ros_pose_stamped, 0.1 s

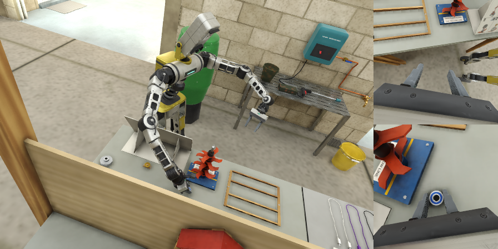R 517 -397 18, 35 45 -82, 80 -61 0, 34. L 576 145 219, -1 -50 -87, -100 1 0, 60. Base. Camera 812 -1104 1169, -37 65 -66, 76 62 18
right_pose: {position: {x: 0.5173, y: -0.3968, z: 0.0184}, orientation: {x: -0.854, y: -0.424, z: -0.270, w: 0.132}}
right_gripper: {position: 0.0336}
left_pose: {position: {x: 0.5758, y: 0.1449, z: 0.2190}, orientation: {x: 0.680, y: -0.686, z: 0.182, w: 0.184}}
left_gripper: {position: 0.0604}
base: {forward: 0.0000, left: 0.0000, turn_left: 0.000}

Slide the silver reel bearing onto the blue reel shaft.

right_pose: {position: {x: 0.5173, y: -0.3968, z: 0.0284}, orientation: {x: -0.855, y: -0.423, z: -0.270, w: 0.132}}
right_gripper: {position: 0.0237}
base: {forward: -0.0001, left: 0.0000, turn_left: 0.000}
